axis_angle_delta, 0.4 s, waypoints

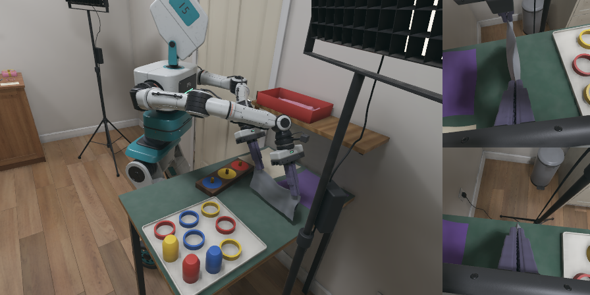R 720 -320 155, 40 -30 -87, -61 -79 -1, 2. L 568 -205 157, 49 -38 -79, -61 -79 0, 2. Base. Camera 637 -1118 723, -23 85 -48, 95 30 8

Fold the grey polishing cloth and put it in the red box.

right position: -3.0 0.6 5.8; rotation: 0.52 -0.50 -0.69 4.6; gripper: 0.2
left position: -2.4 1.5 5.8; rotation: 0.64 -0.36 -0.68 4.8; gripper: 0.2
base: 0.0 0.0 0.0
